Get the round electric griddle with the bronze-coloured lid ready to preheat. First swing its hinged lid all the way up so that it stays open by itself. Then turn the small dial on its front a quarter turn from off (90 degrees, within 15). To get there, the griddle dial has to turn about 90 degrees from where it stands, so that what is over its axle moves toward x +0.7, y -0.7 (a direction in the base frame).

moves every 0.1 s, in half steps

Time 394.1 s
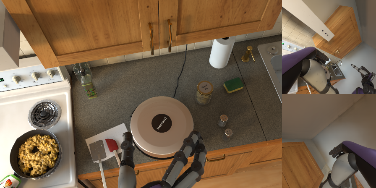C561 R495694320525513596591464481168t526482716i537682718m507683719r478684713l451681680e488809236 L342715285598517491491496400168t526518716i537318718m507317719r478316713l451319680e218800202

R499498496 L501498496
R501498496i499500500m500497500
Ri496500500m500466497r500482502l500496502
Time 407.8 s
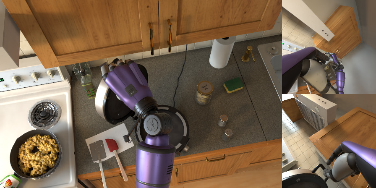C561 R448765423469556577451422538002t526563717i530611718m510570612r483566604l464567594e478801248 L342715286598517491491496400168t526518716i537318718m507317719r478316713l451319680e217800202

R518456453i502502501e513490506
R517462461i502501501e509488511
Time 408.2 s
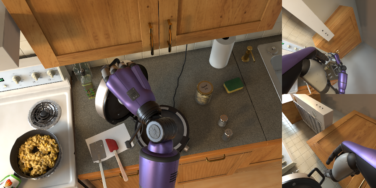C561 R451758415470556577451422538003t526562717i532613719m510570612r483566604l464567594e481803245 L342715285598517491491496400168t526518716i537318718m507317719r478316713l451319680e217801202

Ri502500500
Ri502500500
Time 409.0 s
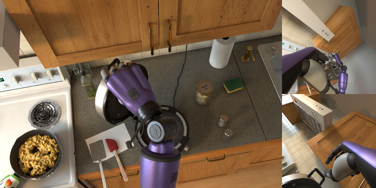C561 R451757414469557576451422538003t526562717i537613719m510570612r483566604l464567594e482803245 L342715285598517491491496400168t526518716i537318718m507317719r478316713l451319680e217800202

hold
hold
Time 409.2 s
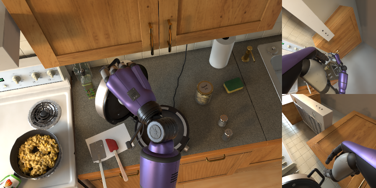C561 R451757414469557576451422538003t526562717i537613719m510570612r483566604l464567594e482803245 L342715285598517491491496400168t526518716i537318718m507317719r478316713l451319680e217800202

R526506479499506502500t500486500i494501500m501504515r499504511l500501506
R549516462500516506500t500478500i491510500m501504516
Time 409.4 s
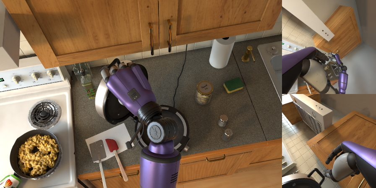C561 R452758413470557576452422539006t526560717i535613719m510571615r483567606l464567596e482804244 L342715286598517491491496400168t526518716i537318718m507317719r478316713l451319680e217800202

R560528453501524511500t500478500i492513500m501503512r500503509l500500505
R556538453500530513500i495511500m500503506l500500503e453556446
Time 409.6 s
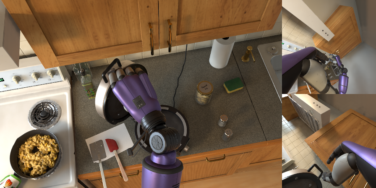C561 R458760409473556578456421542024t526546718i530619719m511574626r483570613l463568600e481810237 L342715285598517490491496400168t526518716i537318718m507317719r478316713l451319680e217800202

R552546458500534513500m500502503r500500502l500500503e443554443
R546550463500536513500i499501500l500501502e457548439
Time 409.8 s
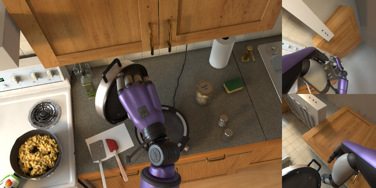C561 R466766404482554582469418548037t526538717i527626719m511575629r483570615l463567602e475818229 L342715285598517491491496400168t526518716i537318718m507317719r478316713l451319680e217800203

R548550464500536513500l500501502e467542442
R549548462499536515500e456538449
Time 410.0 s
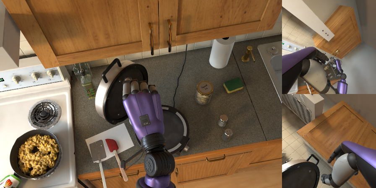C561 R471771400490554584480416551037t526538717i527627719m511576630r483570616l463568604e472823221 L341715286598517490491496400168t526518716i537318718m507317719r478316713l451319680e217800202

R547548461499536515500e439532456
R544550462500536513500e422524461 L499498497
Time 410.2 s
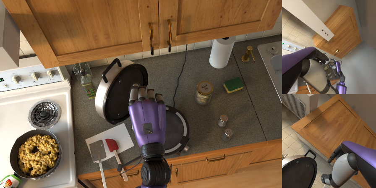C561 R477777396497553585493416553037t526538717i527627719m511576630r483570616l463568604e466828214 L342715285598517490491496400168t526518716i537318718m507317719r478316713l451319680e217800203

R546556463500536513500e415520465
R551560460499536515500e411514470
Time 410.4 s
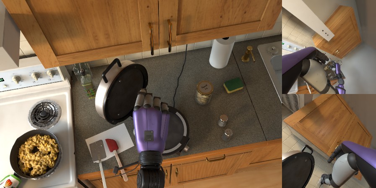C561 R482782392504553585505415553037t526538717i527627719m511576630r483570616l463568604e458831208 L341715285598517491491496400168t526518716i537318718m507317719r478316713l451319680e217800202

R558566454499536516500e412510472
R561570451499534516500e416504474
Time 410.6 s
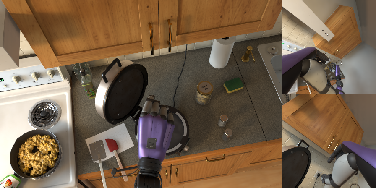C561 R489789387511553584518416551037t526538717i527627719m511576630r483570616l463568604e450833202 L342715285598517490491496400168t526518716i537318718m507317719r478316713l451319680e217800202

R562576449497530516500e432504475
R563574450499526515500e455504476
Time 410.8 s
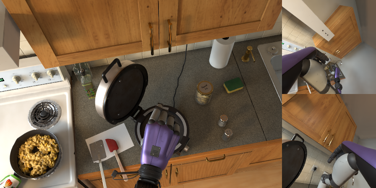C561 R496797382516554583529418549037t526538717i527627719m511576630r483570616l463568604e444834197 L342715285598517491491496400168t526518716i537318718m507317719r478316713l451319680e217800202

R569578447499520515500e491508472
R569578445500512513500e525512462
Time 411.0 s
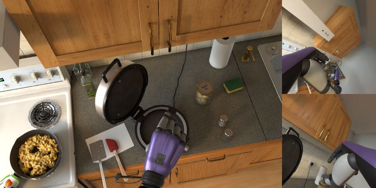C561 R502806376518555582537419546037t526538717i527627719m511576630r483570616l463568604e443836191 L341715285598517491491496400168t526518716i537318718m507317719r478316713l451319680e217800202

R570576443500506513500e560514455
R568578443502500513500e572512450
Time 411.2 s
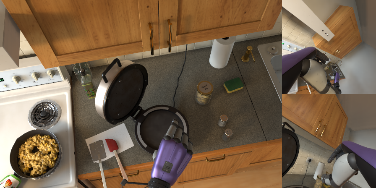C561 R510814370517555582542421544037t526538717i527627719m511576630r483570616l463568604e449838183 L342715285598517491491496400168t526518716i537318718m507317719r478316713l451319680e217800202

R567580445502494511500e583506448
R567584447503490509500e598502447
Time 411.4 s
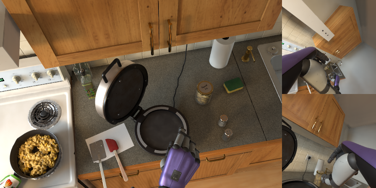C561 R516823365513554583545422544037t526538717i527627719m511576630r483570616l463568604e458839174 L342715285598517491491496400168t526518716i537318718m507317719r478316713l451319680e217800202

R566584448505486510500e620494445
R565588450505484510500e636482447
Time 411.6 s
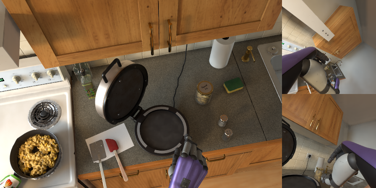C561 R522832359507552585546423544037t526538717i527627719m511576630r483570616l463568604e470839165 L342715285598517491491496400168t526518716i537318718m507317719r478316713l451319680e217800202

R563590456505480510500
R557594462504476508500
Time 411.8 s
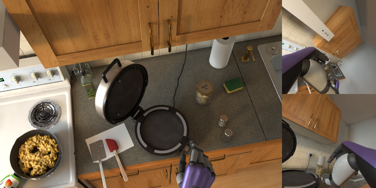C561 R528841355500550587545423545037t526538717i527627719m511576630r483570616l463568604e485836157 L342715285598517491491496400168t526518716i537318718m507317719r478316713l451319680e217800202

R548596478502478507500e637454506
R540592494503482505500e610458537
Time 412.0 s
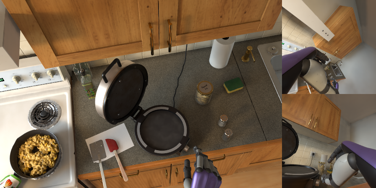C561 R533851352491547588543422546037t526538717i527627719m511576630r483570616l463568604e500831154 L342715285598517491491496400168t526518716i537318718m507317719r478316713l451319680e217800202

R524574510499488502500e566472560
R508556520496492501500e529486565
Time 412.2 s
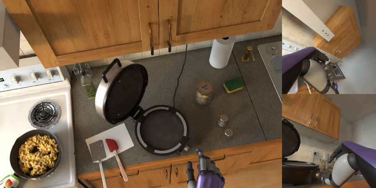C561 R536860353486545588541421546037t526538717i527627719m511576630r483570616l463568604e507828158 L342715285598517491492496400168t526518716i537318718m507317719r478316713l451319680e217800202

R499526516
hold
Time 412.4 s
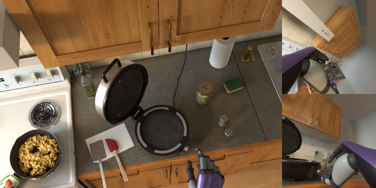C561 R536864355484545588541422547037t526538717i527627719m511576630r483570616l463568604e509828162 L342715286598517491492496400168t526518716i537318718m507317719r478316713l451319680e217800202

hold
hold
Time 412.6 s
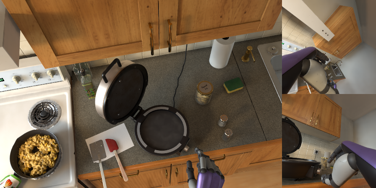C561 R536864355484546587541422548037t526538717i527627719m511576630r483570616l463568604e509827161 L342715285598517491491496400168t526518716i537318718m507317719r478316713l451319680e217800202

hold
hold
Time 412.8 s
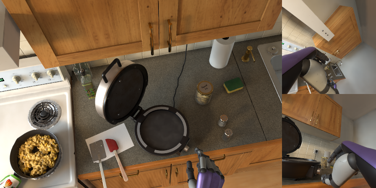C561 R536864355485547587541423549037t526538717i527627719m511576630r483570616l463568604e509827161 L342715285598517491491496400168t526518716i537318718m507317719r478316713l451319680e217800202

R498500499
R500500500
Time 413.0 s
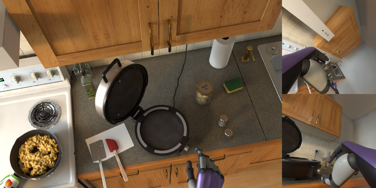C561 R536864355485547587541423549037t526538717i527627719m511576630r483570616l463568604e509828161 L342715285598517491491496400168t526518716i537318718m507317719r478316713l451319680e217800202

hold
hold
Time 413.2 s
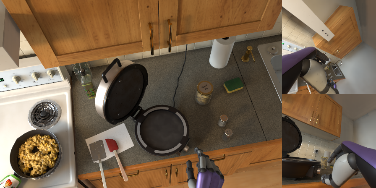C561 R536864355485547587541423549037t526538717i527627719m511576630r483570616l463568604e509828161 L342715285598517491491496400168t526518716i537318718m507317719r478316713l451319680e217800202

R499498497
hold
R497502503t500507500i500496500
